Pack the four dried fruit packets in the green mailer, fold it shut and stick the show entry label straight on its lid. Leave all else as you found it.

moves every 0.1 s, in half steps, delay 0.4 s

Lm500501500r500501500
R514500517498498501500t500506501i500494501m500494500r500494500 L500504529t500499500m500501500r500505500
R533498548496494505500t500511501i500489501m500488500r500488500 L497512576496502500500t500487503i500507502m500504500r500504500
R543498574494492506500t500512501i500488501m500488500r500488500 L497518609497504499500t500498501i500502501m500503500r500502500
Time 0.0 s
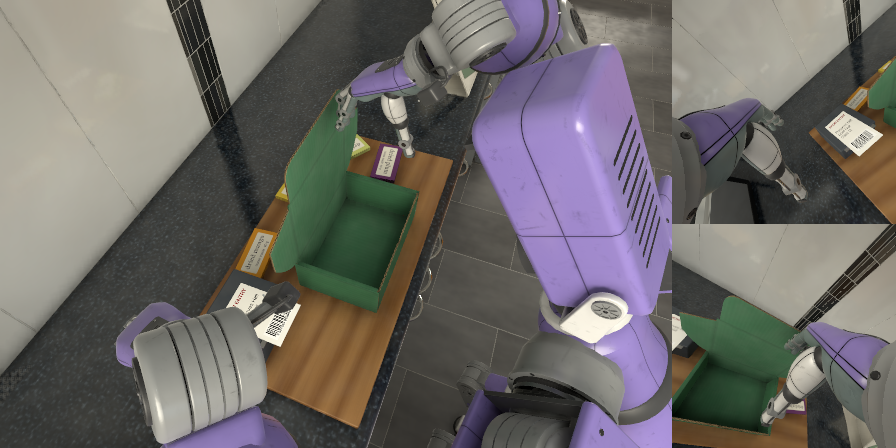C554 R507608373500600500417500556096t515488623i521606624m504606625r487607622e576593407 L451615292500600500583500444096t515512623i521394624m504394625r487393622e485618225

R541498590495492503500t500506500i500495500m500495500r500495500 L496520615504502495500t500490502i500505501m500504500
R534504593497492502500t500504500i500496500m500495500r500496500 L492524610506502494500t500503499i500499500m500501500e474488567
R525510594497494502500t500512501i500494501r500497500 L494530604506506494500e477492567
R520526597494492499500t500502500i500499500m500498500r500498500 L494542604505510490500i500499500e479500566
R518542591491488497500t500509500i500496500m500498500r500499500 L489554600506516484500
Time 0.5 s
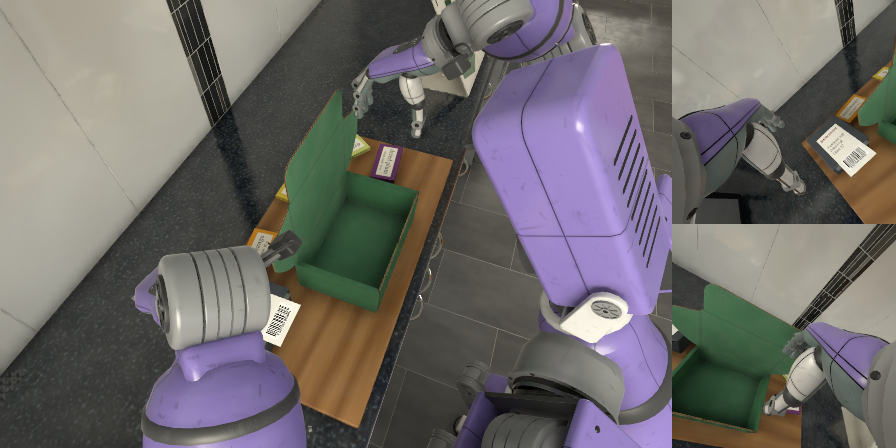C554 R514608385497600498415499552080t515500624i521594626m504594625r488595622e584598413 L451618309501600499582499442093t515506625i521398625m504397625r488397622e481615234

R512558578489488498500t500496499i500502499m500499500e546548520 L486562592510520479500t500501500
R509574566490488499500 L484568586514520477500
R506584553491490501500i500502500 L486572581516522477500
R504590547491490504500 L488580577520524480500
R501592542494490506500 L492582565527522483500
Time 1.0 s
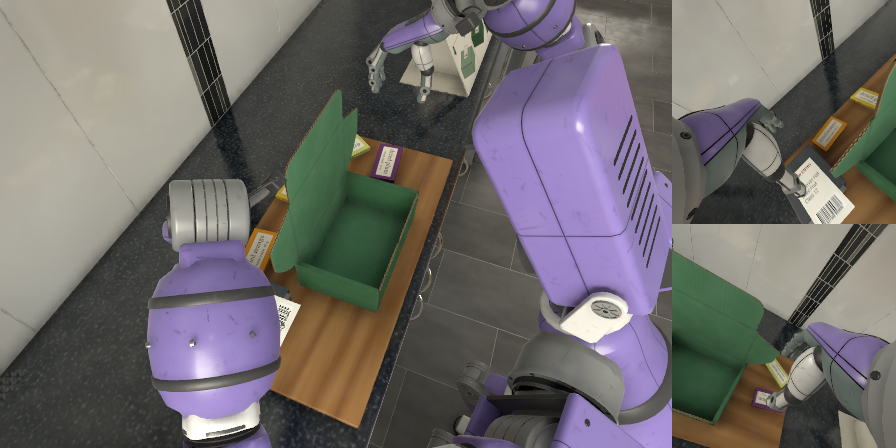C554 R520615410498600491410502544067t515508625i521589626m504591625r488592622e598611421 L449629337513599503575492435094t515508624i521398626m504398625r488397622e475614253

R500594533497490507500 L497580550533518486500
R501592523498492504500 L499570532530512488500e495560489
R501588516499492503500 L496556519521506489500
R500568512502492503500m500501500 L497532509513502494500
R499554510 L497516502
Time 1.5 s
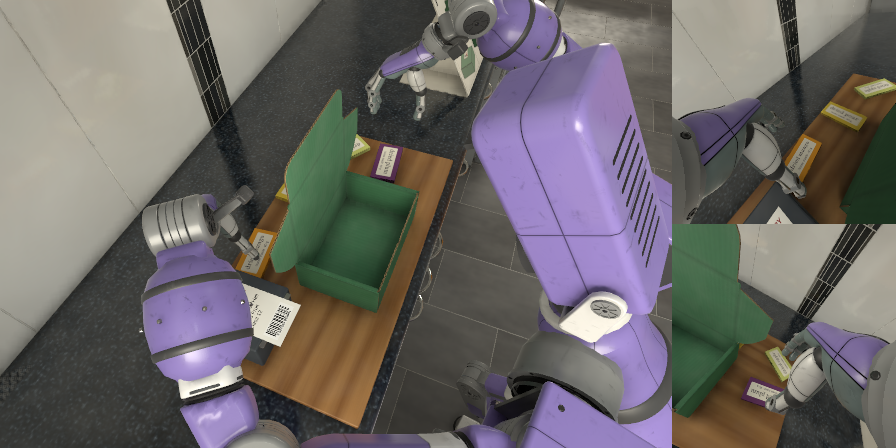C554 R521639423497599483406503535072t515503624i521591626m504590625r488592622e610626425 L448650359533593515558492419095t515508624i521398626m504398625r488397622e470628265

R499532506501498502500 L499502498502498499500
hold
hold
hold
hold
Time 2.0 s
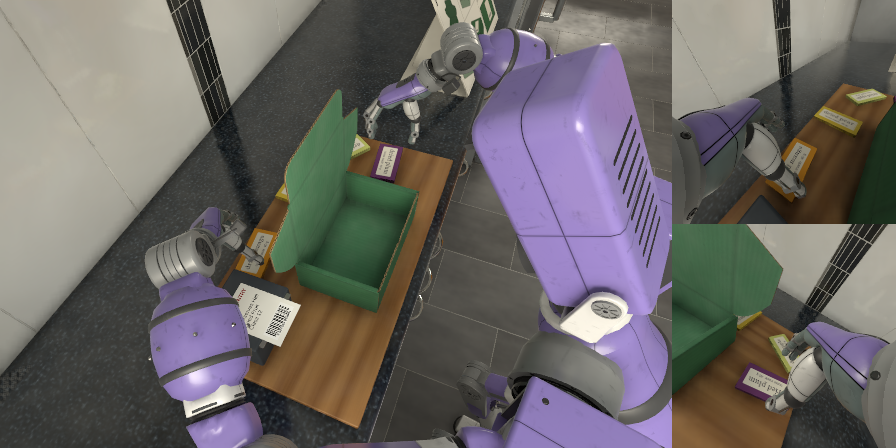C554 R521658427495599484404500529073t515503624i521591626m504591625r488592622e617634424 L447660363540588526554500416095t515508624i521398626m504398625r488397622e469638264

hold
Lt500501500i499499500m500508500r500503500
Lt500502500i497498499m500529493r500524499
Lt500503499i495497498m501550472r501552481
Lt500503499i495496498m502546458r502556456
Lm502526459r502535451
hold
Li500496499m500501492r501501488
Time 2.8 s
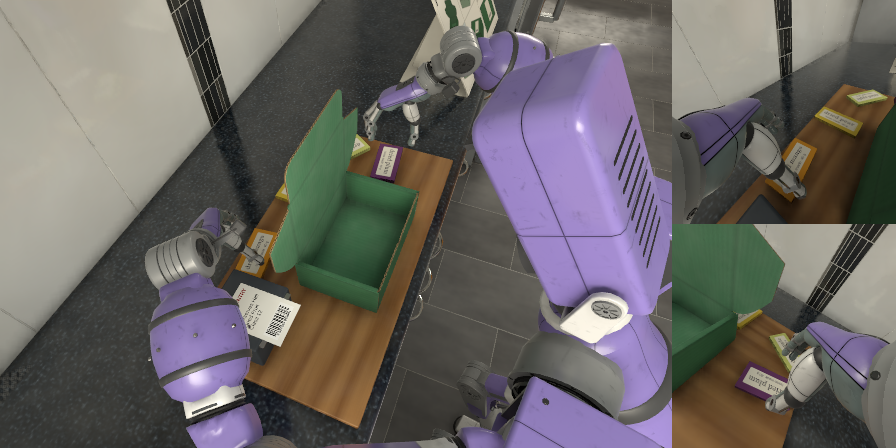C554 R521659427495599484404500528073t515503624i521591626m504591625r488592622e618635424 L447659363541587527555500417089t515509624i520399626m504410624r488405622e470638263

Lm500500497r501500495
Lm500500499r500499496
Rt500498501i499503500m500493499r500498500
Rt500493501i497508500m500477490r500479496
Rt500488500i495512499m501458469r501460480
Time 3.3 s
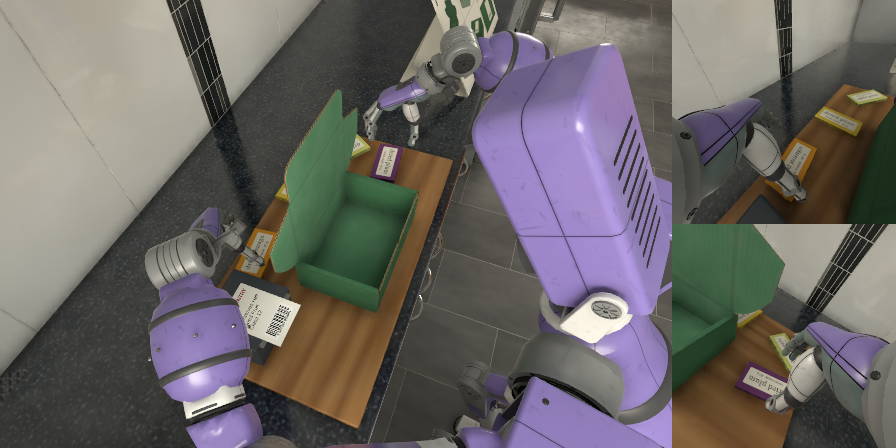C554 R521659427495599484404500528073t515503624i521591626m504591625r488592622e618635424 L447659363541587527555500417070t515512623i515397625m506456576r490461570e470638263

Rt500488498i495511498m502462455r502455456
Ri497506498m502479463r502471454
hold
Rm500499494
Rt500499500m500500497r500500495
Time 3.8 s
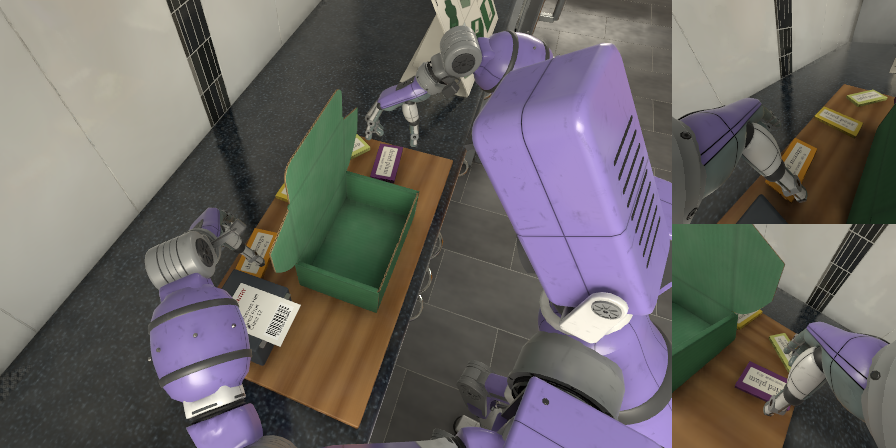C554 R521659427495599484404500528072t515496625i518599626m504564613r488568615e618635424 L447659363541587527555500417071t515512623i515394624m506456575r490460566e470638263

Rr500501496
hold
hold
hold
R502502499 L498500501500502500500
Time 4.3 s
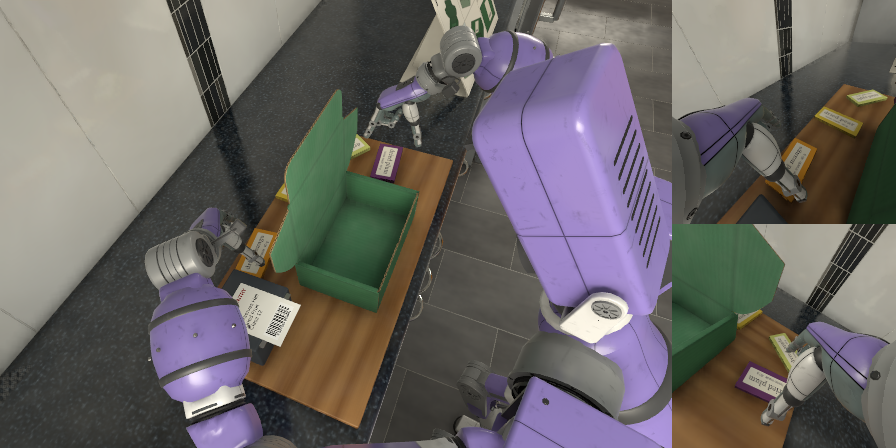C554 R521659427495599484404500528070t515488623i515603625m506543575r490539570e618635424 L447659363541587527555500417071t515512623i515394624m506456575r490460566e470638263

L499500503 B500498502
R502500499 L499500503 B500497504
R504500500500502500500 L499500506500502500500 B499495506
R506500498500504500500 L499500506 B499494507
R508500497500504500500 L500500507500504500500 B499493508
R508500497500504500500 L498500508500504500500 B499492510
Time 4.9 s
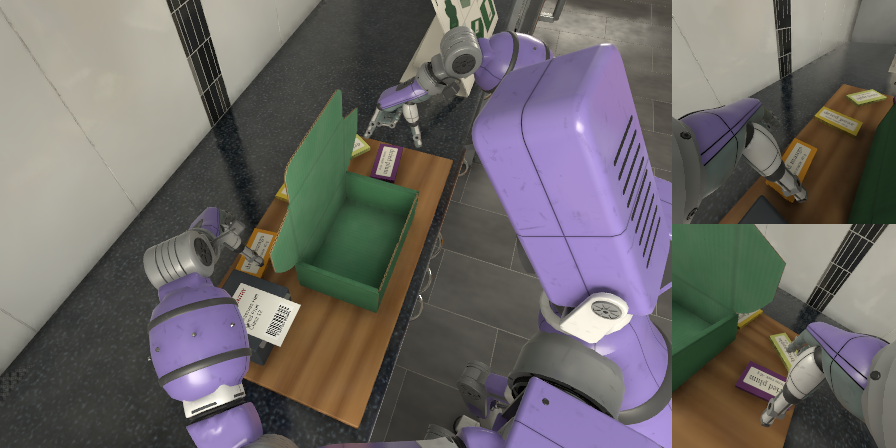C554 R521659427495599484404500528071t515488623i515603625m506544574r490540566e618635424 L447659363541587526554500416071t515512623i515394624m506456575r490460566e470638264

R508500498500504500500 L496500509500504500500 B499490511
R508500498500504500500 L496500509500506500500 B499489513
R510500497500506500500 L498500513500506500500 B498489514
R510500494500506500500 L497500511500506500500 B498488515
R510498494500506500500 L497500511500506500500 B498487516
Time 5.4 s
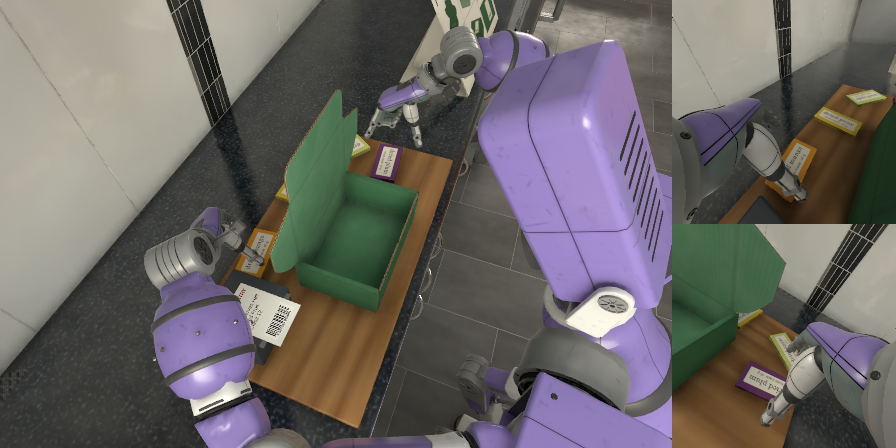C554 R521659427495599484404500528071t515488623i515603625m506544574r490540566e618635427 L447659363541587527555500416071t515512623i515394624m506456575r490460566e473639265

R511500496500508500500 L496500514500506500500 B499486517
R512502496499508498500 L497500515500508500500 B499485518
R513500495499506498500 L497500515500508500500 B498484518
R513500494500506500500 L495500513500506500500 B498484519
R514500493500508500500 L496498515500508500500 B498483520
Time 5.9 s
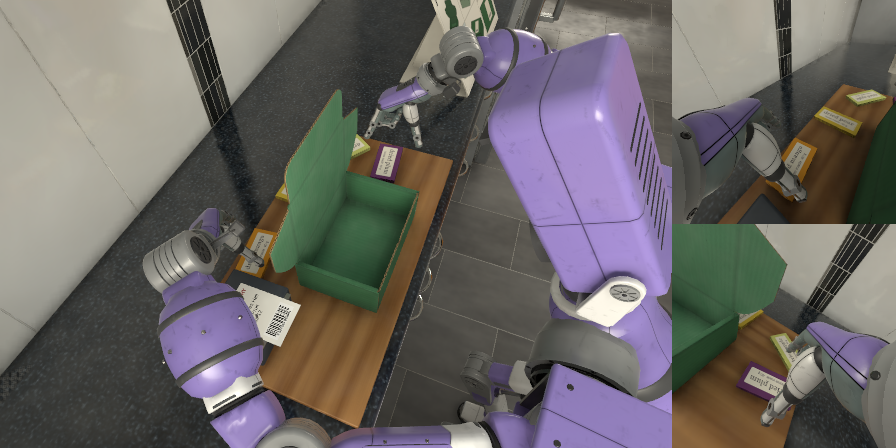C554 R521659426495599484404500528071t515488623i515603625m506544574r490540566e618635433 L447659363541587527554500416071t515512623i515394624m506456575r490460566e479639269

R513500494500508500500 L494500516500508500500 B498483520
R514500496500508500500 L494502516500508500500 B498483520
R515500494500508500500 L495500515501508502500 B498484519
R514500492500508500500 L495500515501508502500 B498484520
R513500495500508500500 L497500514498508501500 B498484520
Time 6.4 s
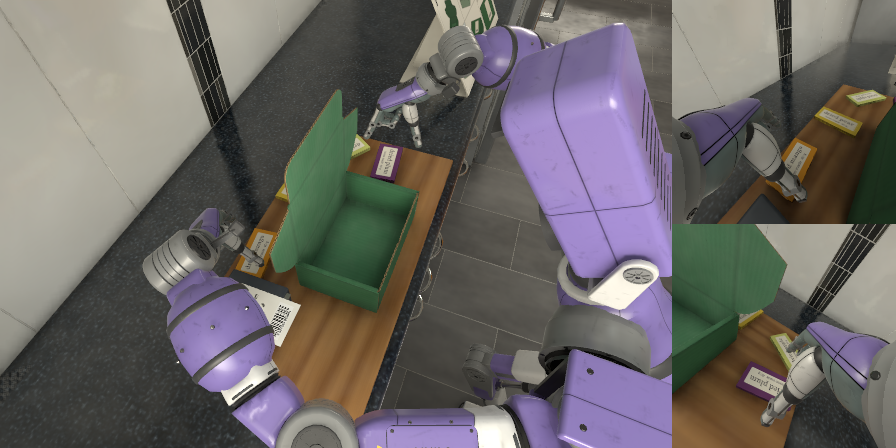C554 R521659426495599484404500528071t515488623i515603625m506544574r490540566e617635441 L447659363541587527554500416071t515512623i515394624m506456575r490460566e486638275

R513500495498508501500 L497500514498508501500 B498484519
R513500493500508500500 L495500515500506500500 B498484518
R513500494500506500500 L494500515500506500500 B498485518
R511500494500506500500 L496500514500506500500 B498486517
R511500495500506500500 L495500512500506500500 B498486517
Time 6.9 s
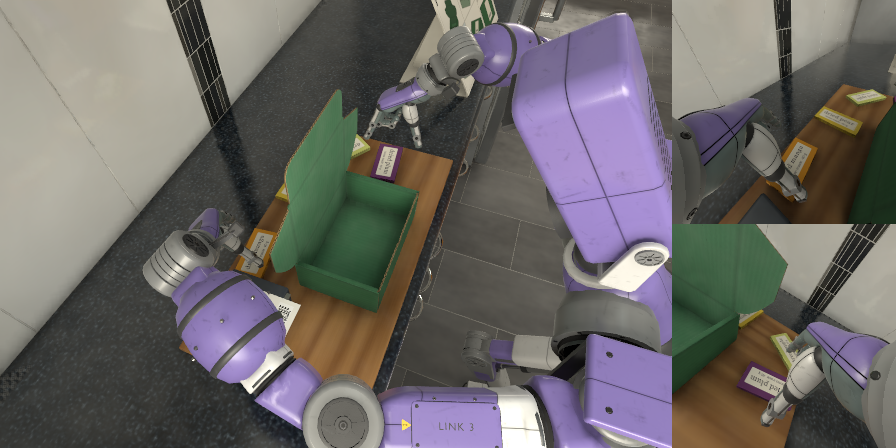C554 R521659426495599484404500528071t515488623i515603625m506544574r490540566e615635449 L447659362541587526554500416071t515512623i515394624m506456575r490460566e493637282

R510500497500506500500 L497500511500506500500 B499487515
R509500495500506500500 L497500511500506500500 B499488514
R507500496500506500500 L496502509500506500500 B499489513
R508500498500504498500 L498500509500506500500 B498490512
R509500496500504498500 L498500507 B499491511
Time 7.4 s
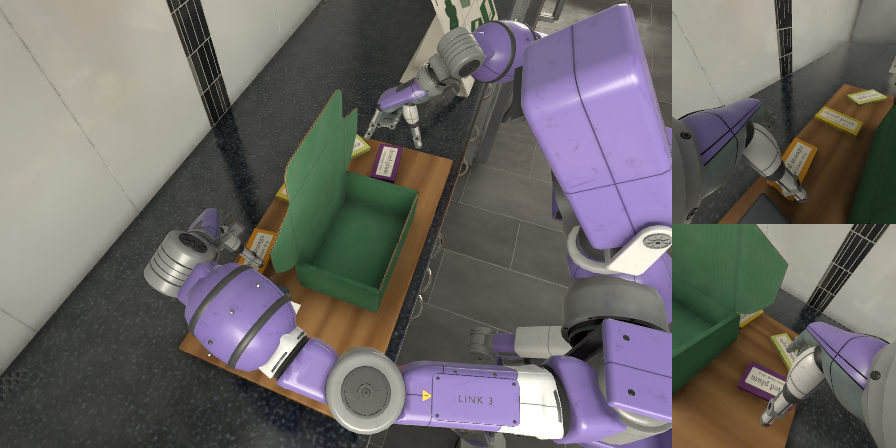C554 R521659426495599484404500528071t515488623i515603625m506544574r490540566e613635456 L447659362541587527555500416071t515512623i515394624m506456575r490460566e500635290

R507500496 L497500507500502500500 B499493509
R503500497500502500500 L497500505498502500500 B499494507
R503500497500502500500 L499500504498504500500 B499495506
R504500499500502500500 B500496504
L498500502 B500498503
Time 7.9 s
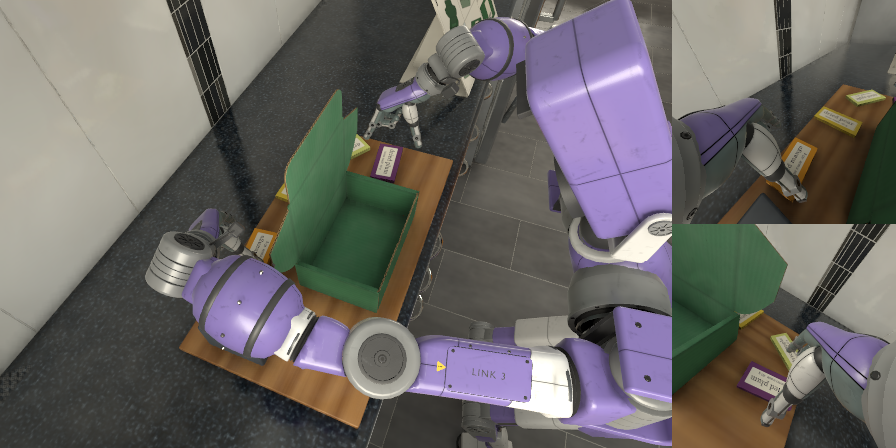C554 R521659426495599483404500528071t515488623i515603625m506544574r490540566e610635462 L447659362541587527555500416071t515512623i515394624m506456575r490460566e505632299

hold
L500500500
hold
hold
hold
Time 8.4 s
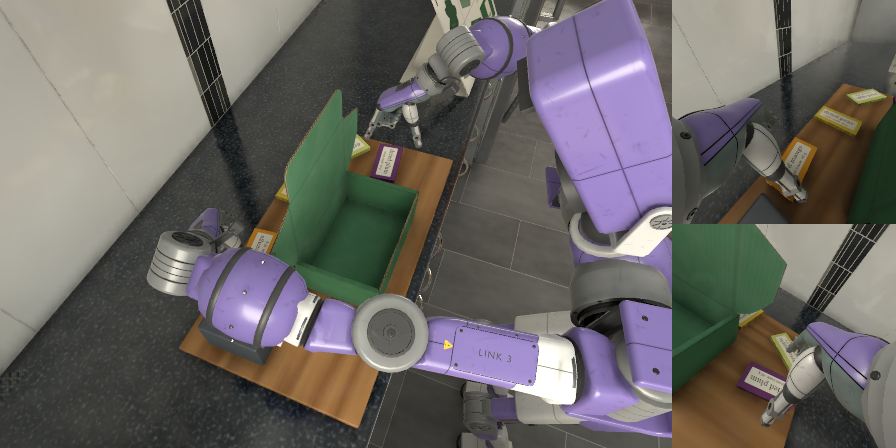C554 R521659426495598483404500528071t515488623i515603625m506544574r490540566e609635464 L447659362541587526554500416071t515512623i515394624m506456575r490460566e507630306

hold
R500512498t500505501i500495500 L503520505t500496501i500504501
R498526498t500510502i500489501 L506536509t500491503i500505502m500500499
R496532499t500512501i500490500 L505530505t500497501i500503501m500500499
R496532499t500504501i500502499 L503512504m500501500
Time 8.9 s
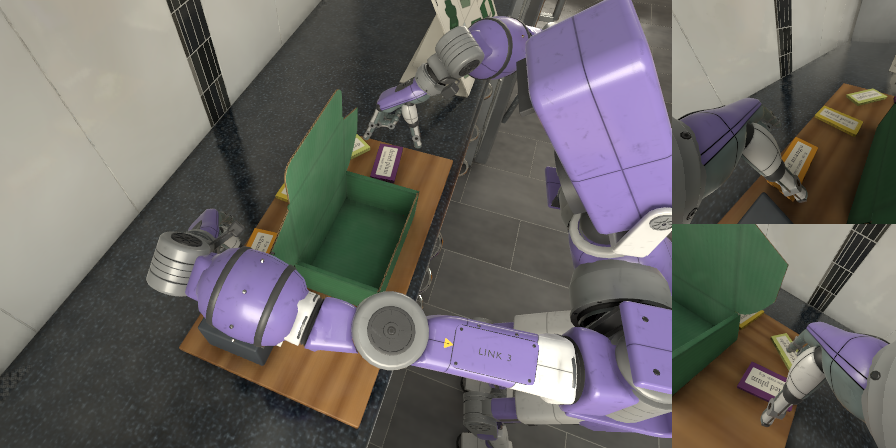C554 R521659426495599483404500528071t515488623i515603625m506544574r490540566e609635464 L447659362541587526555500416071t515512623i515394624m506456575r490460566e507630306

R498530498t500509501i500497501m500500498r500500498 L506520507502498500500m500500501
R498530498500498500500t500502500i500498500m500500501r501500500 L508536511
R498528498t500501499i500498499m500500501r500500501 L506536507
R500528498t500499499r500500501 L505528505
R500526498t500501500i500501500 L505522503
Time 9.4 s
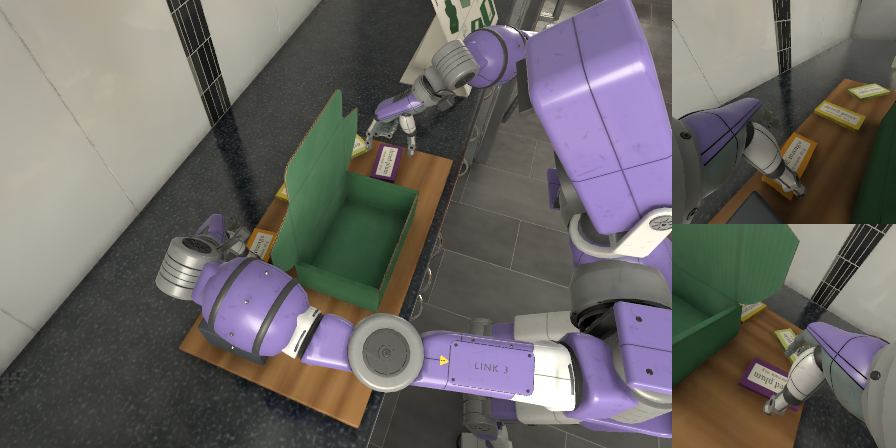C554 R520666426496599483404500528056t515498625i515595626m506544574r490540566e610636464 L448665364541587526555500416065t515507624i515399625m506457574r490460566e506635301

R500522498t500510501i500490501m500500498r500500498 L505520503
R500514498t500502500i500497500m500500499r500500499 L503512504
Rt500506500i500493500m500500498r500500499 L502504502
Rt500496499i500505499m500500501r500500501
Rt500498499i500500499 Lt500497500i500504500
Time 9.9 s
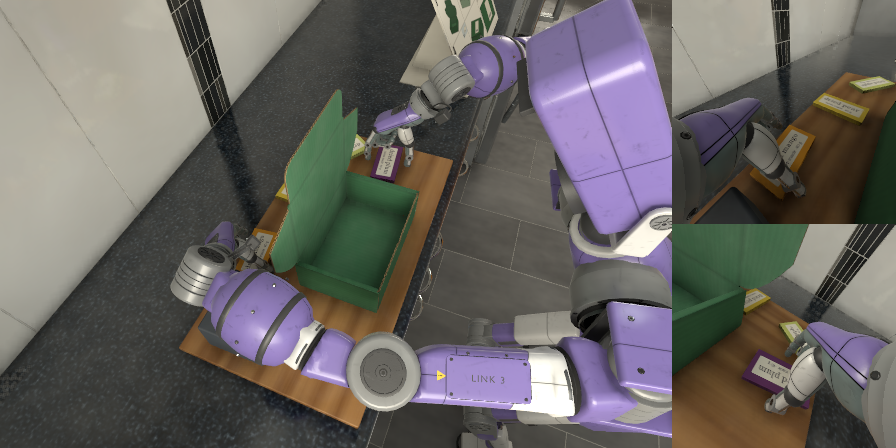C554 R520673425496599484404500527051t515502625i515592626m506544574r490540566e611637464 L450673365541587527555500417065t515508624i515399625m506456575r490460566e506642297

Rt500503500i500495500 Lt500492500i500509500
Rt500511500i500488500 Lt500488500i500513500
Rt500512500i500488500 Lt500489500i500512500
Rt500510500i500501500 Lt500489500i500513500
Rt500502500i500496500 Lt500498500i500503500m500500499
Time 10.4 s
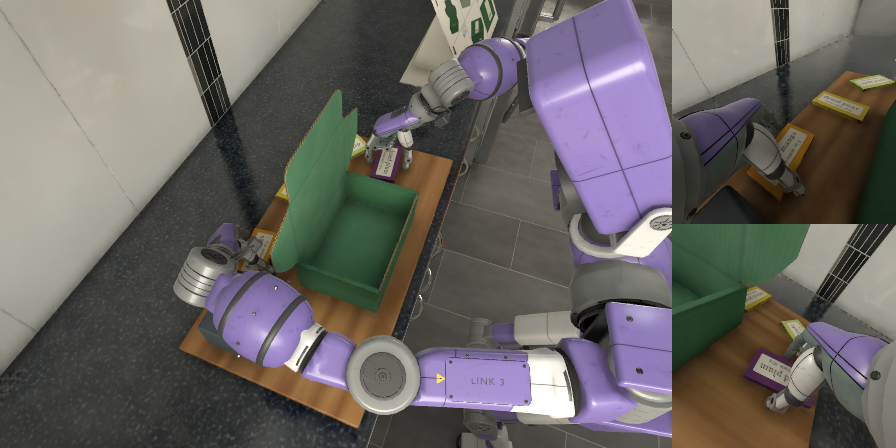C554 R520674425496599484404500527046t515505624i515587625m506544574r490540566e611637464 L450674366541587527555500417062t515506625i515402625m506456575r490460566e506643296

Rt500507499i501488498m500500498r500500498 Lt500493500i500506500m500500497r500500498
Rt501512498i502479497m500500497r500500497 Lt501487500i501511500r500500497
Rt501516498i502482497m500500497 Lt500487500i501512500m500500497r500500497
Rt502520497i502482497m500500497r500500497 Lt500482498i501518498m500500497r500500497
Rm500500497r500500497 Lt500483498i501518497m500500497r500500497
